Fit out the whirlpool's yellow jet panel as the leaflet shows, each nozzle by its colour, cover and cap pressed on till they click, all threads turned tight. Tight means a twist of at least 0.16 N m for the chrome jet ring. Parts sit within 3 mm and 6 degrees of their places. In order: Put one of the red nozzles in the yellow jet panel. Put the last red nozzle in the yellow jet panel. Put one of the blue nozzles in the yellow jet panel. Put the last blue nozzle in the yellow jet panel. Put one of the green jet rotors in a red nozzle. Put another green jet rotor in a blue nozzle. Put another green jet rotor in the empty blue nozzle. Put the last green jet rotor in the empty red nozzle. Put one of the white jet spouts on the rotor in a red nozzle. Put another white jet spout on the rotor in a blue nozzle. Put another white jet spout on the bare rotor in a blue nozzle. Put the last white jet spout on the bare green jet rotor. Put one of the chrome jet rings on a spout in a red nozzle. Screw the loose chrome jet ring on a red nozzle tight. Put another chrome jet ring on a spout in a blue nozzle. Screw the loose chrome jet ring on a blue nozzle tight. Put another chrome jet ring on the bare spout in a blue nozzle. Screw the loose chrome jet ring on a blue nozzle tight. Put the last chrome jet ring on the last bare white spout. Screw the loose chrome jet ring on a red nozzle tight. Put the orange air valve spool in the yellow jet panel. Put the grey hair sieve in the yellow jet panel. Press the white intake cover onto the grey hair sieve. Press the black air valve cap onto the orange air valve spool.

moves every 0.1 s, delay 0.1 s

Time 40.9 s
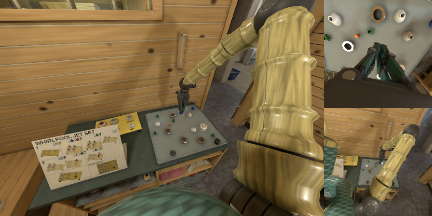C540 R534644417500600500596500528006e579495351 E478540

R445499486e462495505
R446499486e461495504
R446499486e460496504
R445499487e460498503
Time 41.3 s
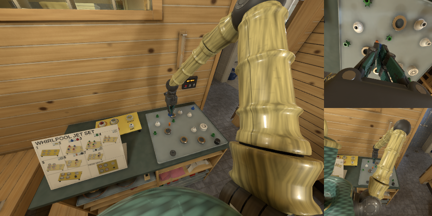C540 R514644412500600500596500528006e566493352 E478540

R445499487e460499502
R446500486500500500500e461500501
R445499486
R445499486
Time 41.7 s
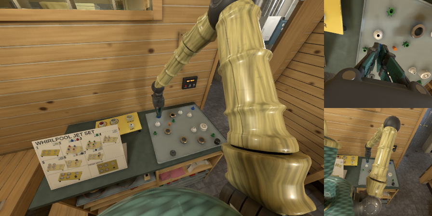C540 R487644405501600500596499528006e543493353 E478540

R445499486
R445500487e463505498
R445499487
R446499487
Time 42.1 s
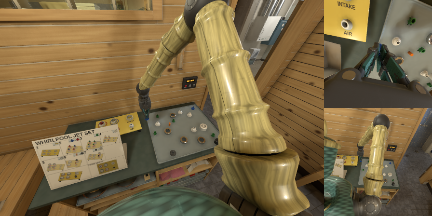C540 R466644400500600500596499528006e530493352 E478540

R446499486
R446500486e464508495
R445500486e465510496
R446500487
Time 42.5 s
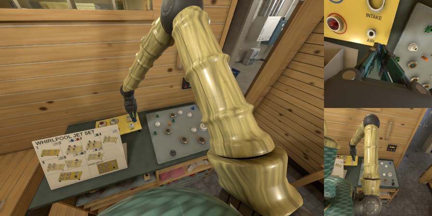C540 R440644394500600500596500528006e509497349 E478540

R446499487
R445499486
R446500487
R445500487e467517492
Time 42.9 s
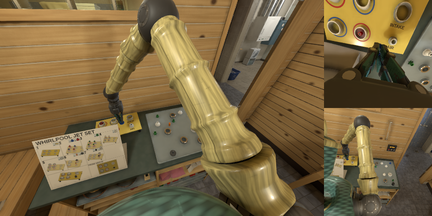C540 R416644388500600500596500528006e493503345 E478540

R446500487e468518493
R446502486
R449506488
R455513488
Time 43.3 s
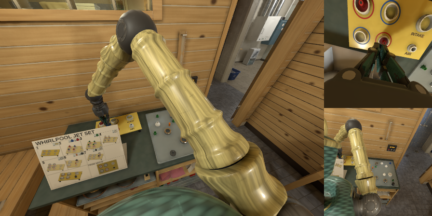C540 R393645382500600500596500528006e478511341 E478540

R465519492e477527499
R475522495e488530509
R486520498e495523510
R493514499
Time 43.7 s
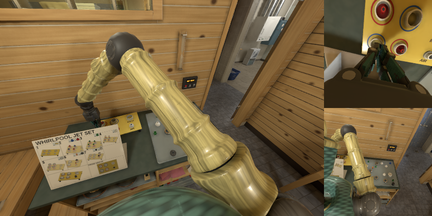C540 R381653379500600500596500528006e471523342 E478540

R498507499
hold
hold
hold
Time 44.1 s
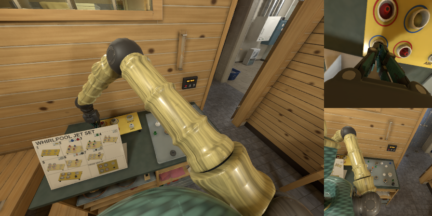C540 R381655379500600500596500528006e470524343 E478540

hold
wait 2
R501500500
hold
hold
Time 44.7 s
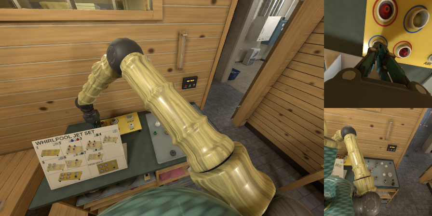C540 R381655379500600500596500528006e471524343 E478540

hold
R500500500
R500502500
R500504499
R500505499
R500507499
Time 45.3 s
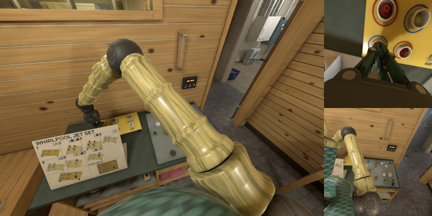C540 R381657379500600500596500528006e470525343 E478540

R500509500
R500511500
R500511500
R500511500e500509505
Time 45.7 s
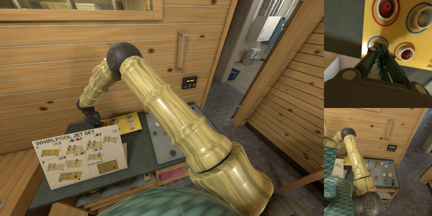C540 R381661379500600500596500528006e469528344 E478540

R500509500e503510508
R500506500e504508507
R501504500e504505506
R500502500e503504505
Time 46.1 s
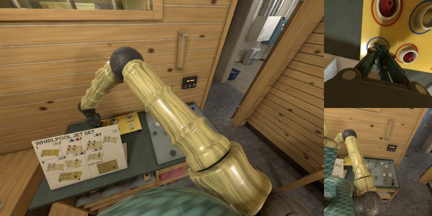C540 R381664379500600500596500528006e470531346 E478540

hold
hold
hold
R500501500500500500536
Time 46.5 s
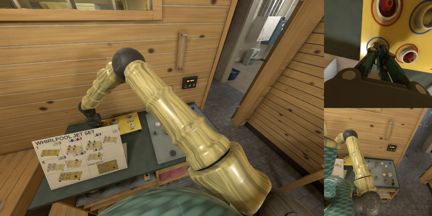C540 R381664379500600500596500528006e471531347 E478540

hold
hold
hold
hold
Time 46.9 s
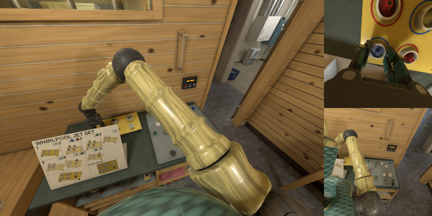C540 R381665379500600500596500528042e471531347 E478540

hold
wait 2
R500494499
R501486500
R505477502
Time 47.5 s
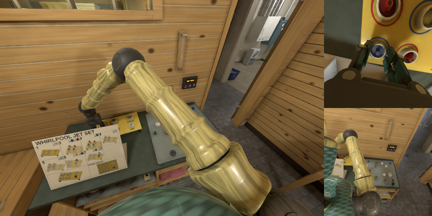C540 R381664379500600500596500528042e471531347 E478540

R511472504
R521472508
R532475513
R541484518e533480512
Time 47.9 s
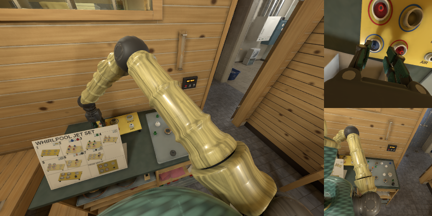C540 R388652382499600500596500528042e480519347 E478540

R548491521e537484515
R551497522e537487515
R551499522e536488514
R551500522e536490513
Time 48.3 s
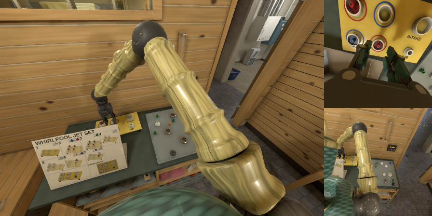C540 R405648390499600500596501528042e492513352 E478540

R552500522e536492512
R552500523e538493511
R552499523e537494511
R551500522e537495510
